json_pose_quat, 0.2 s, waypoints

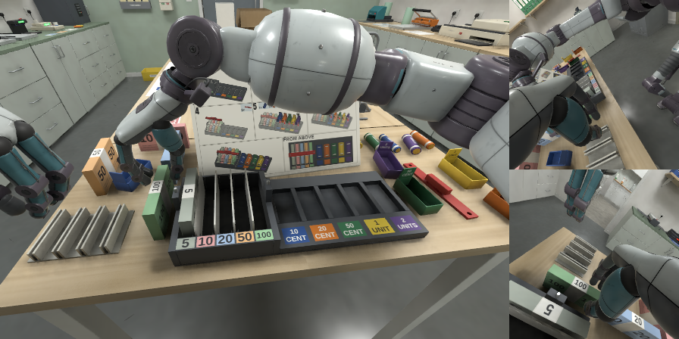R 637 141 78, 0 0 -100, -2 100 0, 35, tips 22 30 153, 30 85 155, 6 86 154. L 502 262 153, 0 0 -100, 0 100 0, 12, tips 21 -42 153, 30 -74 155, 6 -74 155. Base. Head -7 39. Camera 267 -10 367, 78 -9 -62, -12 -99 0
{"right": {"position": [0.637, 0.141, 0.078], "rotation": [0.000, -0.011, 1.000, -0.001], "gripper": 0.035, "thumb": [0.022, 0.030, 0.153], "index": [0.030, 0.085, 0.155], "middle": [0.006, 0.086, 0.154]}, "left": {"position": [0.502, 0.262, 0.153], "rotation": [0.001, -0.002, 1.000, 0.000], "gripper": 0.012, "thumb": [0.021, -0.042, 0.153], "index": [0.030, -0.074, 0.155], "middle": [0.006, -0.074, 0.155]}, "base": [0.000, 0.000, 0.000], "head": [-0.120, 0.673]}

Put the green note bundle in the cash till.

{"right": {"gripper": 0.026, "thumb": [0.022, 0.035, 0.153], "index": [0.030, 0.079, 0.155], "middle": [0.006, 0.081, 0.154]}}
